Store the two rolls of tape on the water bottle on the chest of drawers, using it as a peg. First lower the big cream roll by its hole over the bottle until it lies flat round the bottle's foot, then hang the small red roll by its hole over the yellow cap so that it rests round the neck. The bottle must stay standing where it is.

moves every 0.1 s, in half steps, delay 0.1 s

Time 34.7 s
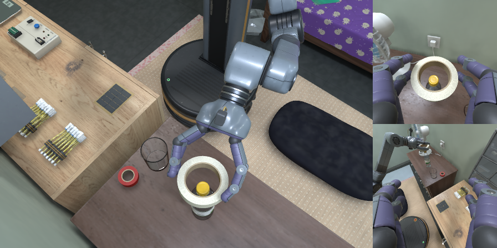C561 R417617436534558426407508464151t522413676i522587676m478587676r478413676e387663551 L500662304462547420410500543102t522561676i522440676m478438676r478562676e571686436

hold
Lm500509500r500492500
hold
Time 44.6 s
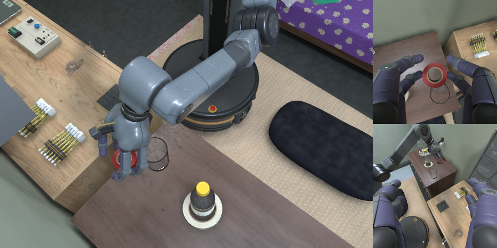C561 R417617436534558426407508464151t522413676i522587676m478587676r478413676e387663551 L451675323461589475446500584051t522535676i522465676m478462676r478539676e542658411

L571440467e524468482
L581456464500498500500m500509498r500490498e531474485
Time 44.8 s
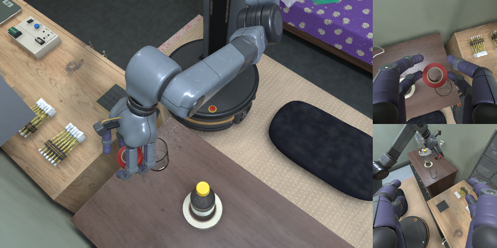C561 R417617436534558426407508464151t522413676i522587676m478587676r478413676e387662551 L457667320461589475446500584051t522535676i522465676m478462676r478539676e545655410

L589478461m500510498r500489498e536482489
L591492457500498500500r500488498e538486493
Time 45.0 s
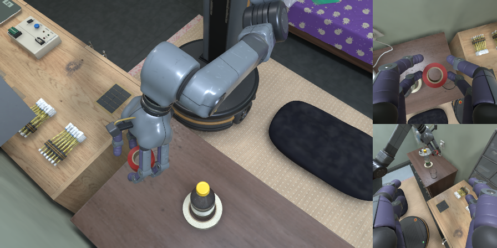C561 R417617436534558426407508464151t522413676i522587676m478587676r478413676e387662551 L467663316462589475445500584051t522535676i522465676m478462676r478539676e549653409

L591500457500498500500m500511498e538486493
L592504459r500487498e539486495
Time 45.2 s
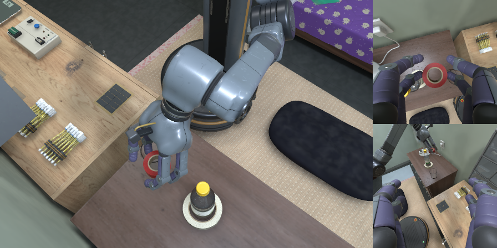C561 R417617436534558426407508464151t522413676i522587676m478587676r478413676e387663551 L477663311462589475445500583051t522535676i522465676m478462676r478538676e554652408

L589506461499498498500e537486496
L579510465m500512498r500487498e529488498
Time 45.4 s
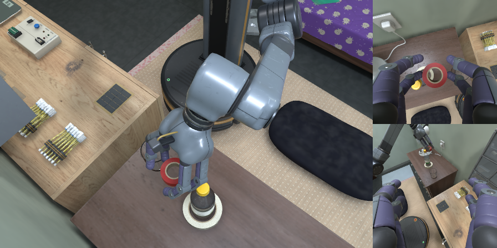C561 R417617436534558426407508464151t522413676i522587676m478587676r478413676e387662551 L487663306462589475444500583051t522535676i522465676m478462676r478538676e558651408

L553516476500498500500r500486497
L528520488
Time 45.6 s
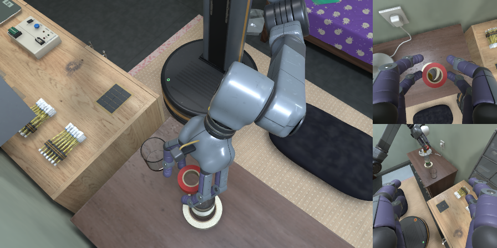C561 R418617436534558426407508464151t522413676i522587676m478587676r478413676e387662551 L495664302462589474444500583051t522535676i522465676m478462676r478538676e560650408

L511518495m500513497r500486497
L503508498m500514497r500485497
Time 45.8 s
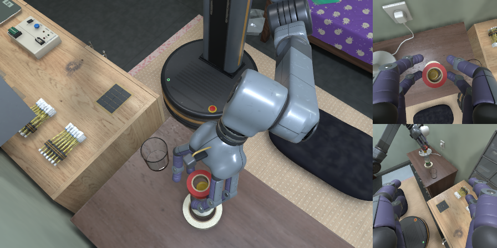C561 R418617436534558426407508464151t522413676i522587676m478587676r478413676e387662551 L497666302462589474443500582051t522535676i522465676m478462676r478538676e561651408

hold
Lm500515497
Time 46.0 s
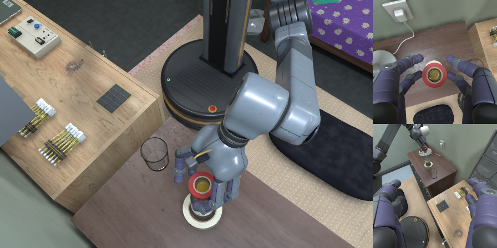C561 R417617436534558426407508464151t522413676i522587676m478587676r478413676e387662551 L497667301462589474443500582051t522535676i522465676m478462676r478538676e561651408

Lr500484497
Lm500516497
hold
Lm500517496
Lr500483496
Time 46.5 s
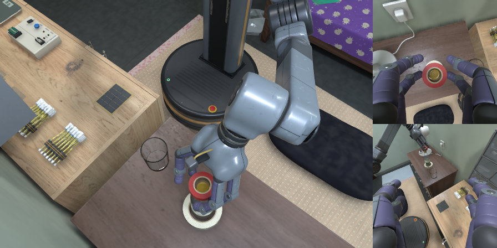C561 R417617436534558426407508464151t522413676i522587676m478587676r478413676e387662551 L497667301462589474443500582051t522535676i522465676m478462676r478537676e561651408

L501502502m500518496
L502506503r500482496
L502510503
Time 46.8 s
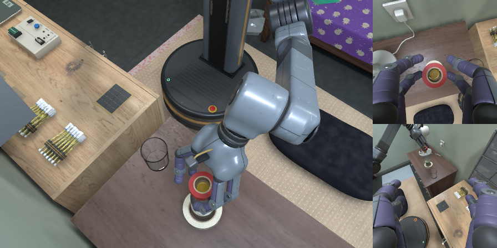C561 R417617436534558426407508464151t522413676i522587676m478587676r478413676e387662551 L498667302462589474443500582051t522535676i522465676m478462676r478537676e562651408

L501512502m500519496
L500512500
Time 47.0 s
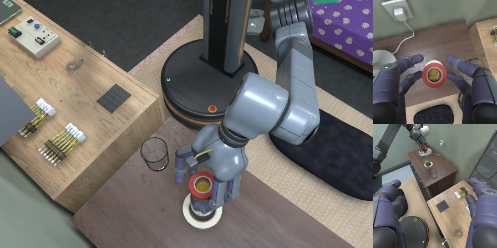C561 R418617436534558426407508464151t522413676i522587676m478587676r478413676e387662551 L498668302462589474443500582051t522535676i522465676m478462676r478537676e562652409

L500512500m500520496r500481496
hold
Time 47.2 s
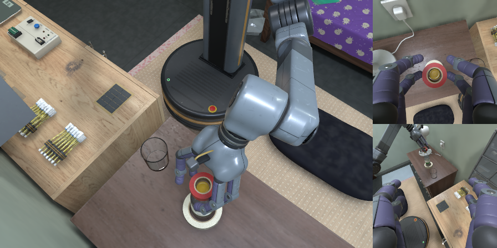C561 R417617436534558426407508464151t522413676i522587676m478587676r478413676e387662551 L498669302462589474443500582051t522535676i522465676m478462676r478537676e562652409

Lm500520495
Lm500521495r500480495
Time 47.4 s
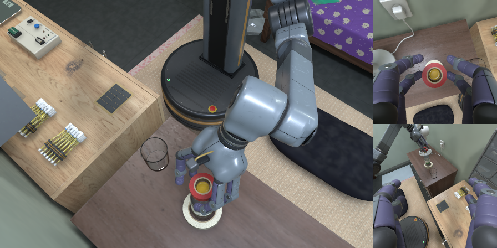C561 R417617436534558426407508464151t522413676i522587676m478587676r478413676e387662551 L498669302462589474443500582051t522535676i522465676m478462676r478537676e562652409

hold
L500504500
L500516500m500522494r500479495
L500528500
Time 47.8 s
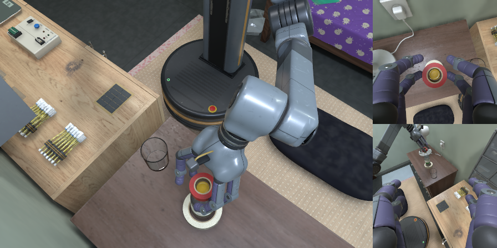C561 R417617436534558426407508464151t522413676i522587676m478587676r478413676e387662551 L498670302462589474443500582051t522535676i522465676m478462676r478537676e562653409

L500536500
L500536500m500523494r500478495
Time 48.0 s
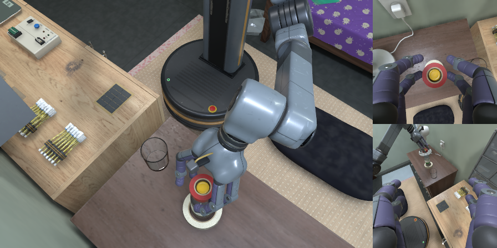C561 R417617436534558426407508464151t522413676i522587676m478587676r478413676e387662551 L498673302462589474443500582051t522535676i522465676m478463676r478537676e563654410

L501530502
L501522502
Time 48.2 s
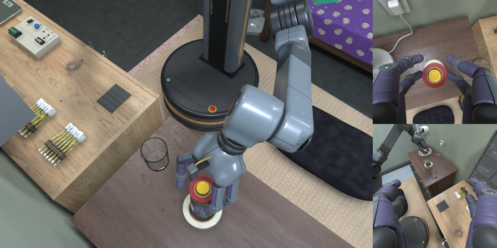C561 R417617436534558426407508464151t522413676i522587676m478587676r478413676e387662551 L498677302462589474443500582051t522535676i522465676m478463676r478537676e563655410

Lm500524494r500477495
hold
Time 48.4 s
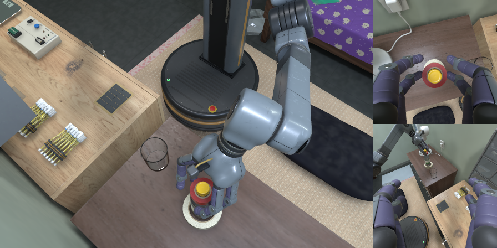C561 R417617436534558426407508464151t522413676i522587676m478587676r478413676e387662551 L498679302462589474443500582051t522535676i522465676m478463676r478537676e564656411

hold
L500502500r500476494
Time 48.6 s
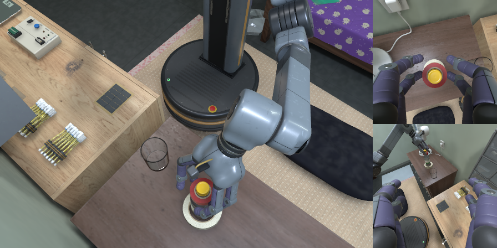C561 R417617436534558426407508464151t522413676i522587676m478587676r478413676e387662551 L498679302462589474443500582051t522535676i522465676m478463676r478538676e564656411

Lt500509500i500491500m500515495r500485496
L500500500t500518500i500483500m500505497r500495498
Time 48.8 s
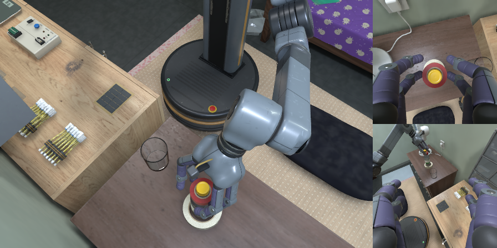C561 R417617436534558426407508464151t522413676i522587676m478587676r478413676e387662551 L498679302462589474443500582052t522535676i522464676m478463676r478538676e564656411

Lt500519500i500481500m500499498r500501498
Lt500512500m500496499r500504499
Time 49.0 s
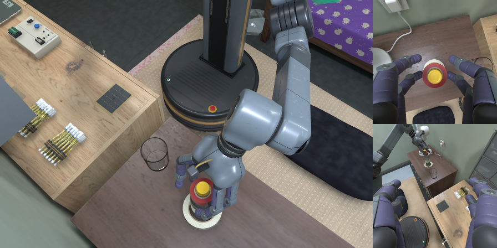C561 R417617436534558426407508464151t522413676i522587676m478587676r478413676e387662551 L498679302462589474443500582075t522548676i522454676m478462675r478539676e564656410

Li500494500m500493500r500507500
Lm500490501r500510500
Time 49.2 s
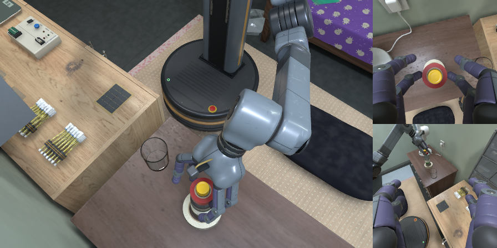C561 R417617436534558426407508464151t522413676i522587676m478587676r478413676e387662551 L498679302462589474443500582091t522555676i522445676m478460674r478541675e564656410

Lm500488501r500512501
Lm500490501r500510501
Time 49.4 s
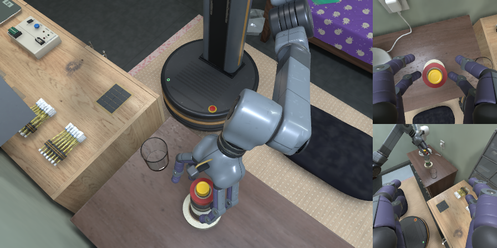C561 R417617436534558426407508464151t522413676i522587676m478587676r478413676e387662551 L498679302462589474443500582092t522556676i522445676m478453675r478547675e564656410

Lm500493501
Lt500506500i500494500m500490500r500509500
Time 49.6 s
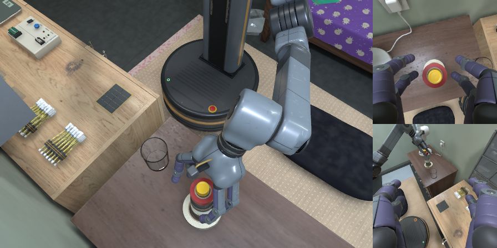C561 R417617436534558426407508464151t522413676i522587676m478587676r478413676e387662551 L498679302462589474443500582092t522556676i522445676m478447676r478553676e564656410

L498500501t500514500i500485500m500484500r500516500
L503494505t500516500i500484500m500484500r500517500
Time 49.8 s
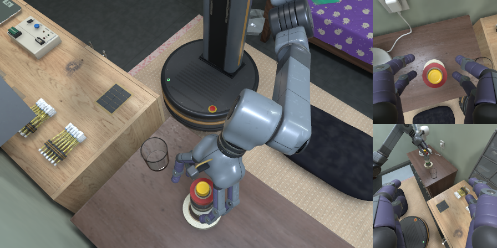C561 R417617436534558426407508464151t522413676i522587676m478587676r478413676e387662551 L498679302462589474443500582099t522559676i522442676m478442676r478558676e564656410

L512486509m500489500e506504501
L524474516
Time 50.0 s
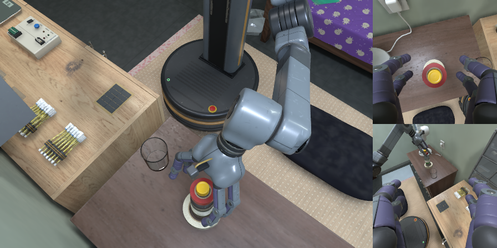C561 R417617436534558426407508464151t522413676i522587676m478587676r478413676e387662551 L498677302462589474443500582121t522570676i522430676m478430676r478570676e564656411

L535460525t500501500
L545448531
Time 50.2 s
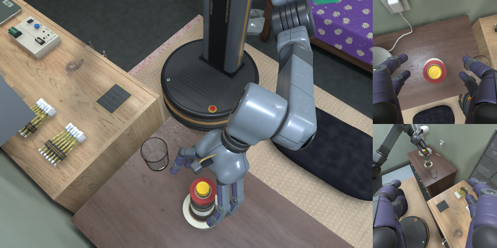C561 R417617436534558426407508464151t522413676i522587676m478587676r478413676e387663551 L501674304462589474443500582126t522573676i522428676m478428676r478572676e568656411

L551442537
L551442537e535494507
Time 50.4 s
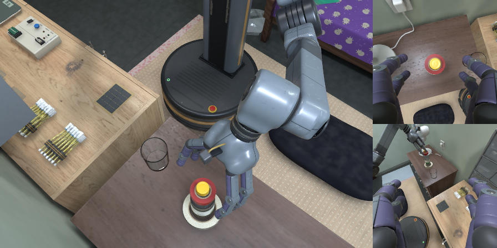C561 R418617436534558426407508464151t522413676i522587676m478587676r478413676e387663551 L506668308462589474443500582126t522573676i522428676m478428676r478572676e573656412

L547444534502500499500
L537456526
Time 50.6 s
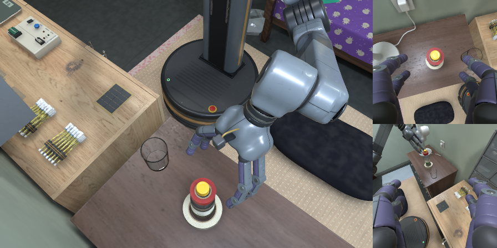C561 R418617436534558426407508464151t522413676i522587676m478587676r478413676e387662551 L512661312462589473443501582126t522573676i522428676m478428676r478572676e576655413

L528470518
L515484512
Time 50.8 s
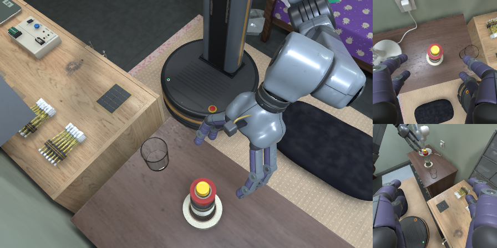C561 R417617436534558426407508464151t522413676i522587676m478587676r478413676e387663551 L516656314463589473443501582126t522573676i522428676m478428676r478572676e579654414

L508494505
hold
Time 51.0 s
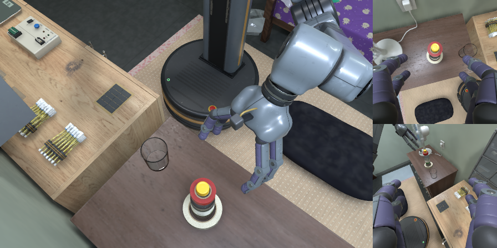C561 R418617436534558426407508464151t522413676i522587676m478587676r478413676e387663551 L517655315463589474443500582126t522573676i522428676m478428676r478572676e579654414

hold
hold
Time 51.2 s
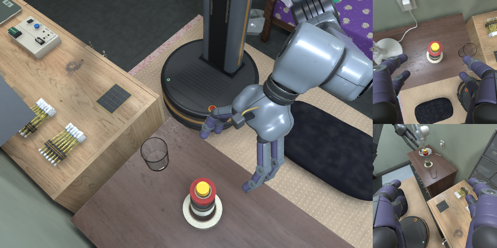C561 R417617436534558426407508464151t522413676i522587676m478587676r478413676e387662551 L517655315463589474443500582126t522573676i522428676m478428676r478572676e579654414

hold
hold
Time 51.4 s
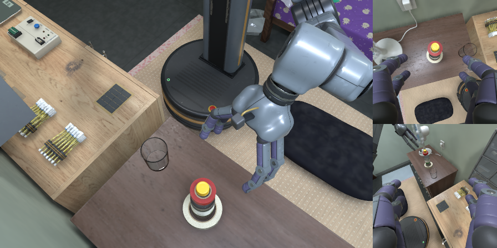C561 R417617436534558426407508464151t522413676i522587676m478587676r478413676e387662551 L517655315463589474443500582126t522573676i522428676m478428676r478572676e579654414

hold
hold
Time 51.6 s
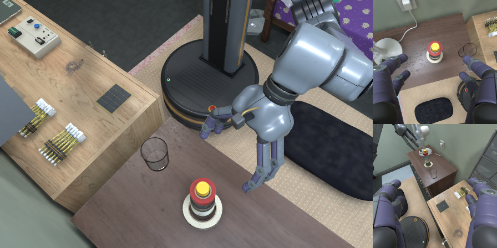C561 R418617436534558426407508464151t522413676i522587676m478587676r478413676e387662551 L517655315463589474443500582126t522573676i522428676m478428676r478572676e579654414

hold
hold
